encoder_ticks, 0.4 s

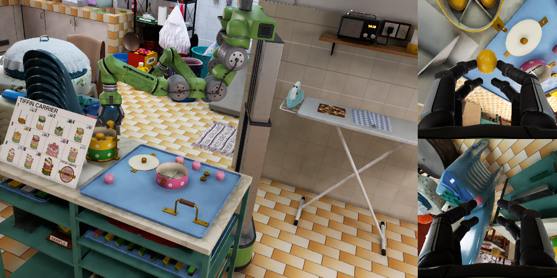R joints 9 13 -15 137 132 130 5, 517 -266 991, 51 -9 -85, -39 86 -33, 35, tips 18 -26 147, 18 25 146, -18 25 146, -18 -26 146. L joints 16 24 54 35 107 151 114, 584 380 1038, -5 15 -99, -96 -29 1, 30, tips 19 22 147, 18 -24 147, -18 -16 144, -18 15 144. Torso joints 763. Base. Camera 255 1835 1761, -6 -89 -46, -99 1 11
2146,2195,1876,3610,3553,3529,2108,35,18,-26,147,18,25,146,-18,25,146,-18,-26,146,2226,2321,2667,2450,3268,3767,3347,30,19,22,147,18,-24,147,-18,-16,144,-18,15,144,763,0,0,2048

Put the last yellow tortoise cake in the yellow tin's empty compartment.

2147,2197,1879,3615,3544,3542,2099,36,18,-26,147,18,26,146,-18,26,146,-18,-26,146,2160,2461,2533,2421,3298,3743,3498,15,19,16,145,15,-14,144,-18,-15,144,-18,15,144,760,0,0,2048
